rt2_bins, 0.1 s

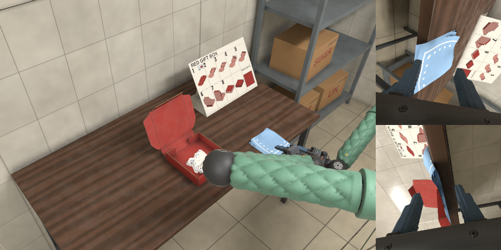R 588 -125 0, 98 19 0, 0 0 -100, 51. L 602 -14 58, 82 -29 -49, 50 -3 86, 52. Base. Camera 147 1037 1214, 52 -52 -68, -71 -70 0

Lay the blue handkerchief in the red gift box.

0 128 128 128 128 128 128 137 127 127 122 127 115 129 135 128 128 128
